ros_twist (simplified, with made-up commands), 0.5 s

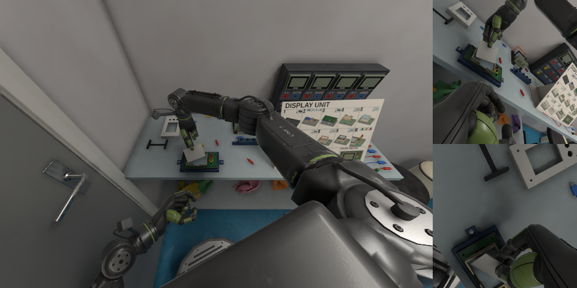R 523 -107 77, -71 -4 -70, 70 -5 -71, 0, tips 15 39 124, 24 52 125, 6 53 125, -10 41 59, -21 40 53. L 258 -45 116, -27 -94 -19, -94 22 25, 10, tips 17 -29 106, 18 -65 108, 6 -43 74, -10 -40 66, -21 -39 60. Base. Head -25 49. Camera 92 -33 597, 59 -27 -76, -42 -91 0

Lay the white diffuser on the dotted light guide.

right_twist: {linear: {x: -0.008, y: -0.008, z: -0.015}, angular: {x: 0.03, y: 0.03, z: -0.18}}
right_gripper: {position: 0.000}
right_thumb: {thumb_x: 0.000, thumb_y: 0.000, thumb_z: 0.000}
right_index: {index_x: 0.000, index_y: 0.000, index_z: 0.000}
right_middle: {middle_x: 0.000, middle_y: 0.000, middle_z: 0.000}
right_ring: {ring_x: 0.000, ring_y: 0.000, ring_z: 0.000}
right_little: {little_x: 0.000, little_y: 0.000, little_z: 0.000}
left_twist: {linear: {x: 0.000, y: 0.000, z: 0.000}, angular: {x: 0.00, y: 0.00, z: 0.00}}
left_gripper: {position: 0.010}
left_thumb: {thumb_x: 0.000, thumb_y: 0.000, thumb_z: 0.000}
left_index: {index_x: 0.000, index_y: 0.000, index_z: 0.000}
left_middle: {middle_x: 0.000, middle_y: 0.000, middle_z: 0.000}
left_ring: {ring_x: 0.000, ring_y: 0.000, ring_z: 0.000}
left_little: {little_x: 0.000, little_y: 0.000, little_z: 0.000}
cmd_vel: {linear: {x: 0.000, y: 0.000}, angular: {z: 0.000}}
head: {pan: 0.00, tilt: 0.00}
